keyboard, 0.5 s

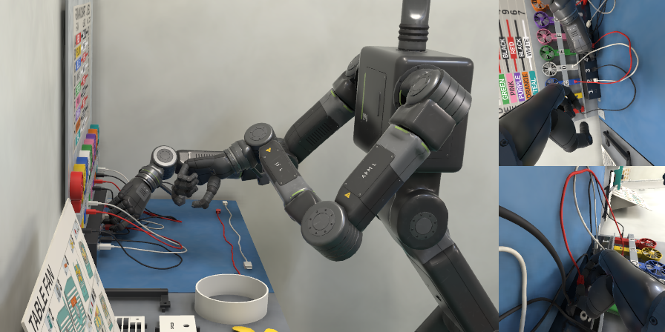R -312 578 1698, -75 64 -13, 20 4 -98, 5, tips 17 33 107, 19 60 109, 7 46 62, -11 43 56, -23 42 51. L -114 460 1525, -41 64 -65, 84 0 -54, 15, tips 17 -26 106, 17 -68 108, 6 -43 74, -10 -40 66, -21 -39 59. Base. Camera 601, 1 23 97, 100 -6 0

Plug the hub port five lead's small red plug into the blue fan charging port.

R> a3 r3 i3 x5 L> d1
